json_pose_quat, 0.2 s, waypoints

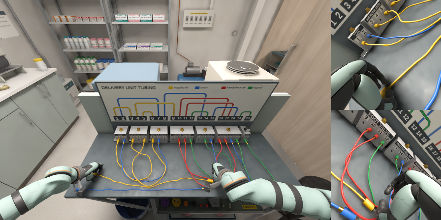R 326 -218 56, 0 0 -100, 99 -17 0, 6, tips 15 26 90, 15 53 91, 5 36 62. L 353 335 6, 0 -1 -100, -96 28 0, 6, tips 14 -26 90, 15 -54 92, 5 -37 62. Base. Head 0 38. Camera 92 0 642, 77 0 -64, 0 -100 0
{"right": {"position": [0.326, -0.218, 0.056], "rotation": [0.000, 0.764, 0.646, 0.000], "gripper": 0.006, "thumb": [0.015, 0.026, 0.090], "index": [0.015, 0.053, 0.091], "middle": [0.005, 0.036, 0.062]}, "left": {"position": [0.353, 0.335, 0.006], "rotation": [0.004, 0.599, -0.801, 0.002], "gripper": 0.006, "thumb": [0.014, -0.026, 0.090], "index": [0.015, -0.054, 0.092], "middle": [0.005, -0.037, 0.062]}, "base": [0.000, 0.000, 0.000], "head": [0.000, 0.662]}

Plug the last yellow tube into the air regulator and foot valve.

{"right": {"middle": [0.005, 0.036, 0.061]}, "left": {"position": [0.353, 0.335, -0.002], "index": [0.015, -0.053, 0.092]}, "head": [-0.001, 0.660]}
